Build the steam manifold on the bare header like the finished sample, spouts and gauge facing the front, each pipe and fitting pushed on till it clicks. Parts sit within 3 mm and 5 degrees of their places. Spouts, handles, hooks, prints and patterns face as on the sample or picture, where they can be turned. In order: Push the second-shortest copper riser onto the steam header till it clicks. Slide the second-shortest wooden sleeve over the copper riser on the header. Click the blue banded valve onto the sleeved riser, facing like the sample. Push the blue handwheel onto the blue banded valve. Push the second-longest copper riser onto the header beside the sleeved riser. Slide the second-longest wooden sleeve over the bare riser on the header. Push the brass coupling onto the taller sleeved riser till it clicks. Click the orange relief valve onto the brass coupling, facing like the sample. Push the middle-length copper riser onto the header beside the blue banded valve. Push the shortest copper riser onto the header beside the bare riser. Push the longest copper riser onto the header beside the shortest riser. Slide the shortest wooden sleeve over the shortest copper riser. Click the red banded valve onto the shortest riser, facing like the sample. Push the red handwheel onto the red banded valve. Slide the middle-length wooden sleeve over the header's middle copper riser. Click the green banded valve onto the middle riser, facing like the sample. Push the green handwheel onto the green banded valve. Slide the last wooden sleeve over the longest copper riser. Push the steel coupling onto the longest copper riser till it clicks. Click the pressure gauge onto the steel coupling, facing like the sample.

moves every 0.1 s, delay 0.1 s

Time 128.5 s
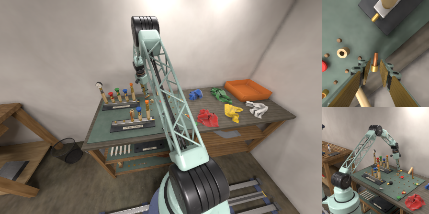C542 R456672504510599510427500569029e479517406 E455541

R501518502499499501500
R501515501
R501511501
R501508501
hold
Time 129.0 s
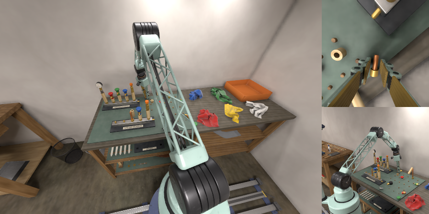C542 R457680504509599509427500568029e479522409 E455541

hold
R500499499500500500471
hold
R500500500
hold
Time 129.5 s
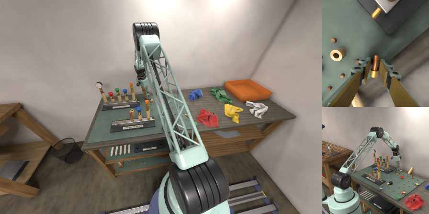C542 R457681504509599509427500568023e479523410 E455541

hold
hold
hold
hold
R500496500
R500490500
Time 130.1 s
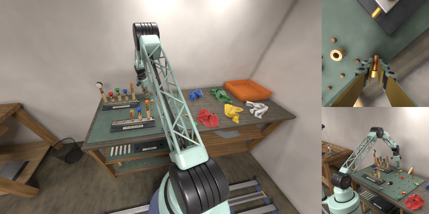C542 R457681504509599509427500568013e479523410 E455541

R500480500501500500500
R499471499501499500500
R499461497502496499500
R498455494502494497500
R497452491502491494500
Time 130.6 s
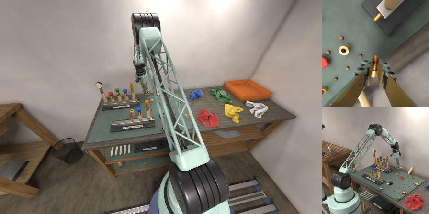C542 R456667503509599512424498565013e481514405 E455541

R496451488501488491500
R495455487500485489500
R495460486499485488500
R495466486499485487500
R495468485499485486500
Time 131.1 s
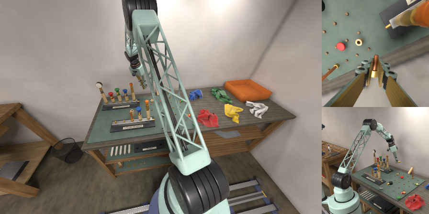C542 R454643497520596518411510545013e477499392 E455541

R494469483499485486500
R493470482498486486500
R493471480498486486500
R493473480498486486500
R492475479498486486500
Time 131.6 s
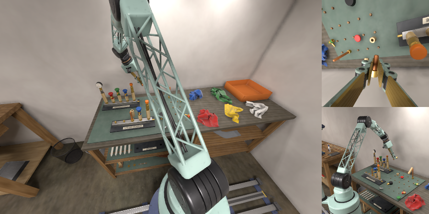C542 R451628488536590524407532520013e470490380 E455541

R491476477497486486500
R492479477497487485500
R492479476498487485500
R491481475497487485500
R491482475497487485500
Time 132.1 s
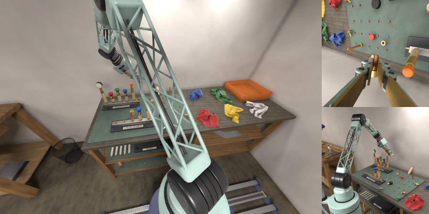C542 R447616476549581533416554495013e463484368 E455541

R491484475497488485500
R491486474497488485500
R491488474497488485500
R491489474497488485500
R491491474497488485500
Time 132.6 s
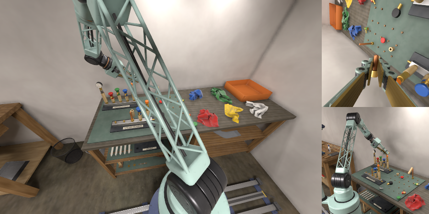C542 R443608462560568543436572474013e456480357 E455541

R491492474497489485500
R491494475497489485500
R491495475496489485500
R492497475497489484500
R491498475497489484500
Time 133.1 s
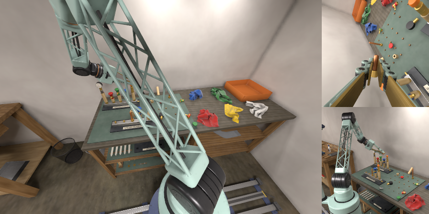C542 R438604449565554554465584458013e448478347 E455541

R491499476497489485500
R492500476497490485500
R492501476497490485500
R491503477497490484500
R492504477497490484500
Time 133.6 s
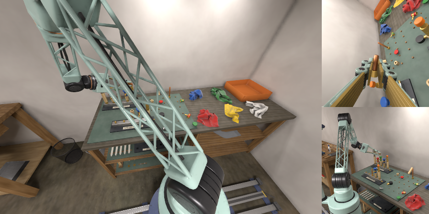C542 R434604436565538566499587451013e440479338 E455541

R492505478498490484500
R493506478498490485500
R493507479497490485500
R493509480497490484500
R492509480498490484500
